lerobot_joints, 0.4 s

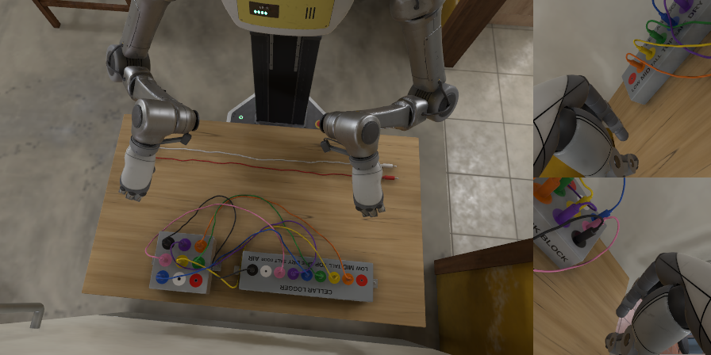R joints 9 33 -27 130 -7 -101 29, 510 -338 134, 1 -41 -91, 100 -6 4, 11, tips 15 31 134, 17 70 136, 7 47 80, -11 43 71. L joints 14 32 -42 131 -12 -109 40, 492 261 124, 1 40 -91, -100 -7 -4, 9, tips 16 -33 134, 17 -68 135, 7 -47 80, -11 -43 71. Torso joints 831. Base. Camera 748 27 1045, -31 -4 -95, -10 99 -1
{"right_j1.pos": 8.7, "right_j2.pos": 32.9, "right_j3.pos": -26.7, "right_j4.pos": 130.1, "right_j5.pos": -7.3, "right_j6.pos": -101.2, "right_j7.pos": 28.5, "right_grip.pos": 11, "right_thumb_x.pos": 15.3, "right_thumb_y.pos": 31.1, "right_thumb_z.pos": 134.5, "right_index_x.pos": 16.5, "right_index_y.pos": 70.1, "right_index_z.pos": 135.8, "right_middle_x.pos": 7.2, "right_middle_y.pos": 46.9, "right_middle_z.pos": 79.8, "right_ring_x.pos": -10.6, "right_ring_y.pos": 43.4, "right_ring_z.pos": 71.3, "left_j1.pos": 14.1, "left_j2.pos": 31.7, "left_j3.pos": -42.1, "left_j4.pos": 131.0, "left_j5.pos": -12.1, "left_j6.pos": -109.2, "left_j7.pos": 40.1, "left_grip.pos": 9, "left_thumb_x.pos": 15.6, "left_thumb_y.pos": -32.6, "left_thumb_z.pos": 134.1, "left_index_x.pos": 16.7, "left_index_y.pos": -68.3, "left_index_z.pos": 135.4, "left_middle_x.pos": 6.6, "left_middle_y.pos": -47.4, "left_middle_z.pos": 80.4, "left_ring_x.pos": -10.6, "left_ring_y.pos": -43.4, "left_ring_z.pos": 71.0, "t1.pos": 830.7, "forward.pos": 0.0, "left.pos": 0.0, "turn_left.pos": 0.0}

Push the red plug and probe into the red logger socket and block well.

{"right_j1.pos": -1.4, "right_j2.pos": 38.2, "right_j3.pos": -38.2, "right_j4.pos": 133.0, "right_j5.pos": -25.1, "right_j6.pos": -101.1, "right_j7.pos": 27.3, "right_grip.pos": 11, "right_thumb_x.pos": 15.1, "right_thumb_y.pos": 30.3, "right_thumb_z.pos": 134.4, "right_index_x.pos": 16.5, "right_index_y.pos": 69.9, "right_index_z.pos": 135.8, "right_middle_x.pos": 7.1, "right_middle_y.pos": 47.0, "right_middle_z.pos": 80.0, "right_ring_x.pos": -10.6, "right_ring_y.pos": 43.4, "right_ring_z.pos": 71.5, "left_j1.pos": 3.5, "left_j2.pos": 34.3, "left_j3.pos": -48.2, "left_j4.pos": 132.4, "left_j5.pos": -29.7, "left_j6.pos": -109.5, "left_j7.pos": 30.8, "left_grip.pos": 9, "left_thumb_x.pos": 15.5, "left_thumb_y.pos": -32.1, "left_thumb_z.pos": 134.8, "left_index_x.pos": 16.4, "left_index_y.pos": -69.0, "left_index_z.pos": 135.4, "left_middle_x.pos": 6.5, "left_middle_y.pos": -47.3, "left_middle_z.pos": 80.6, "left_ring_x.pos": -10.6, "left_ring_y.pos": -42.9, "left_ring_z.pos": 70.8, "t1.pos": 830.7, "forward.pos": 0.0, "left.pos": 0.0, "turn_left.pos": 0.0}
